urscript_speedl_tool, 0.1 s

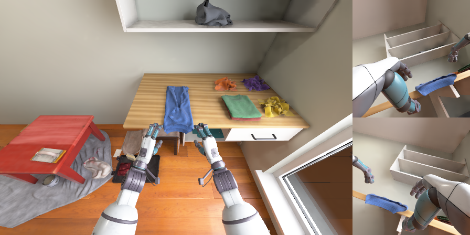R 114 536 383, -36 36 86, 1 -92 39, 79, tips 21 8 153, 30 108 155, 6 108 154. L -93 540 385, 33 38 86, 0 92 -40, 80, tips 21 -8 154, 30 -108 155, 6 -108 155. Base. Head 0 46. Camera 1351, 0 72 69, 100 0 0

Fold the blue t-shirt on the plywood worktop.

speedl(in_tool([-0.006, 0.006, 0.081, -0.24, -0.03, -0.07]), a=5) # right
rq_move(85) # right
set_thumb([0.000, 0.000, 0.000]) # right
set_index([0.000, 0.000, 0.000]) # right
set_middle([0.000, 0.000, 0.000]) # right
speedl(in_tool([0.002, -0.010, 0.085, 0.24, -0.03, 0.07]), a=5) # left
rq_move(83) # left
set_thumb([0.000, 0.000, 0.000]) # left
set_index([0.000, 0.000, 0.000]) # left
set_middle([0.000, 0.000, 0.000]) # left
set_base([0.000, 0.000, 0.00])
set_head([0.00, 0.00])
